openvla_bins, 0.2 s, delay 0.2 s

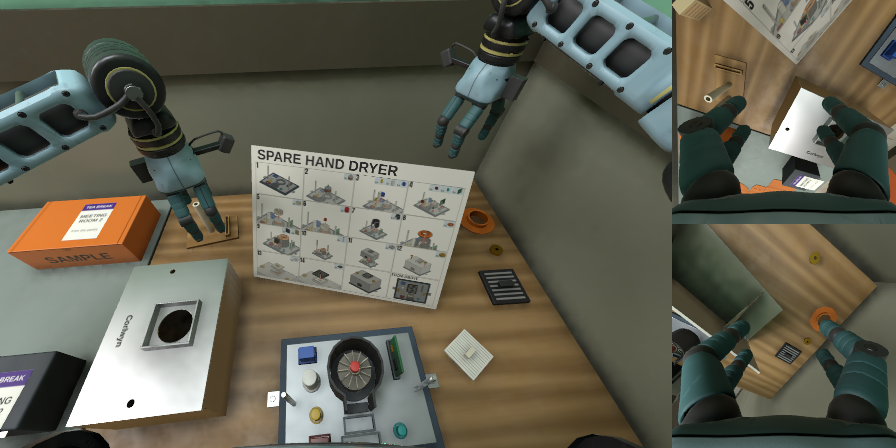R 236 -164 501, -2 62 79, 78 -48 40, 72, tips 19 -43 131, 19 45 131, -19 46 132, -19 -46 131. L -237 -23 469, 0 63 77, 50 67 -55, 78, tips 19 48 131, 19 -47 131, -19 -48 131, -19 48 131. Base. Camera 1391, 0 -63 -78

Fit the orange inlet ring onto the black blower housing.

148 142 151 127 124 123 131 128 134 128 128 120 128 128 121 128 128 135 128 128 128 128 128 128 128 181 128 128 128 128 128 128 128 128 128 128 128 128 128 128 128
